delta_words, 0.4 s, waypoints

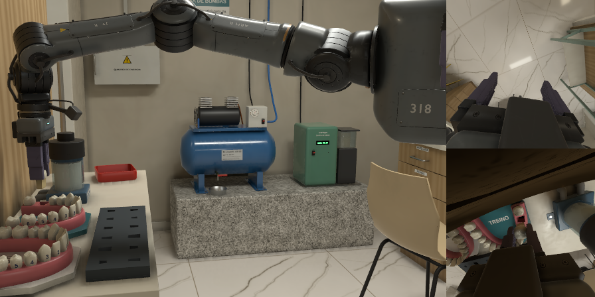R -401 226 993, 1 100 0, -5 0 100, 25. L 345 14 606, 0 100 0, -91 0 41, 94. Base. Camera 333, 0 17 99, 100 0 0

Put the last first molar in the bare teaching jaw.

R right 1 down 36 away 1 tipaway 0 close 9 L right 0 B500500500
